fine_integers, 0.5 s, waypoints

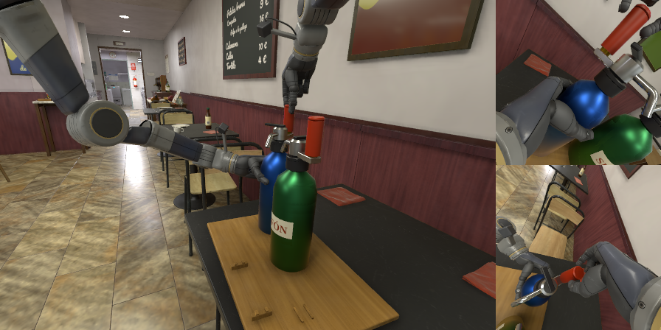R 609 -41 355, 0 -1 -100, 72 70 0, 21, tips 15 22 125, 16 72 125, 6 43 74, -10 40 66, -22 40 59. L 560 -56 173, -18 -96 -21, -98 18 0, 86, tips 15 7 123, 21 -95 125, 4 -94 127, -13 -95 123, -28 -93 108. Base. Camera 33 -382 409, 73 61 -32, 65 -76 2
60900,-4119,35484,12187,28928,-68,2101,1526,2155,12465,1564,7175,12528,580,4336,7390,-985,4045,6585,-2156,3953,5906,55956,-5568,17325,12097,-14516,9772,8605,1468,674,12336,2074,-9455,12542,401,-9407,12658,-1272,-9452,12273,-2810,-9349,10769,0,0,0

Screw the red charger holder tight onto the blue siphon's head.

60990,-4130,35455,-34,31381,-99,2079,1543,2161,12468,1559,7072,12522,570,4352,7418,-991,4032,6551,-2095,3959,5856,55973,-5542,17396,12100,-14604,9818,7201,1270,-4020,12236,2070,-7747,12650,415,-7127,12247,-1195,-8642,12301,-2732,-8730,11012,-32,-25,-1
